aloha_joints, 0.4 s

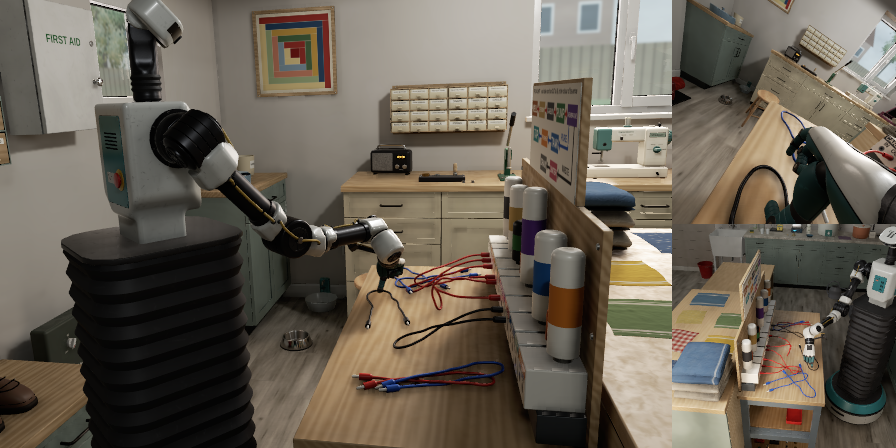R joints 37 -3 51 39 -53 -47, 633 -77 31, 11 27 -96, 79 56 25, 47, tips 17 2 112, 15 83 115, 6 44 74, -10 40 66, -22 39 59. Torso joints 425. Base. Camera -487 -1269 593, 61 76 -22, 78 -63 -4
[0.653, -0.053, 0.889, 0.688, -0.927, -0.819, 0.49, 0.017, 0.002, 0.112, 0.015, 0.083, 0.115, 0.006, 0.044, 0.074, -0.010, 0.040, 0.066, -0.022, 0.039, 0.059, 0.425, 0.000, 0.000, 0.000]

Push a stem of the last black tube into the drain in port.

[0.697, -0.021, 0.855, 0.795, -1.006, -0.809, 0.40, 0.015, 0.010, 0.114, 0.015, 0.083, 0.115, 0.006, 0.044, 0.074, -0.010, 0.040, 0.066, -0.021, 0.039, 0.059, 0.425, 0.000, 0.000, 0.000]
